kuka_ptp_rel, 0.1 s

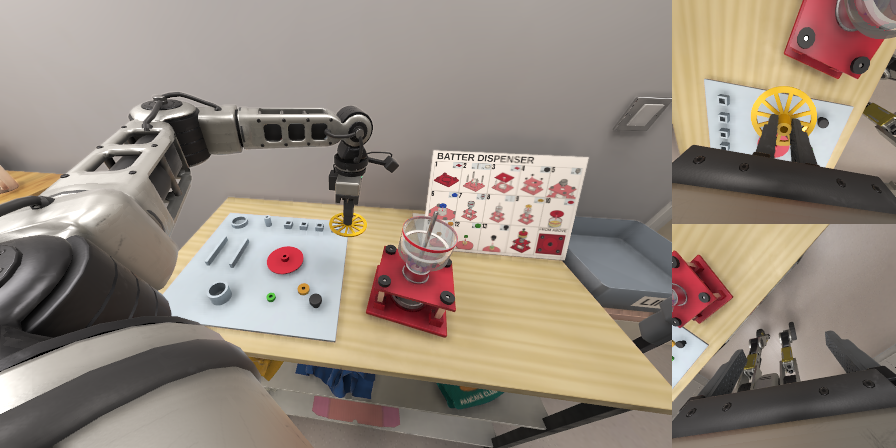R joints 116 48 -93 115 -67 97 -112, 365 -172 329, 0 0 -100, 0 -100 0, 110. L joints 98 57 -99 95 -86 87 -23, 466 304 200, 0 0 -100, -87 -49 0, 18. Torso joints 466. Base. Head 39 39. Camera 106 54 530, 61 49 -63, 63 -78 0

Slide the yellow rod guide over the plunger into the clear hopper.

L: PTP_REL {A1 1.30, A2 -2.46, A3 1.13, A4 -1.02, A5 1.26, A6 2.00, A7 0.83}
L: GRIP(8.6)
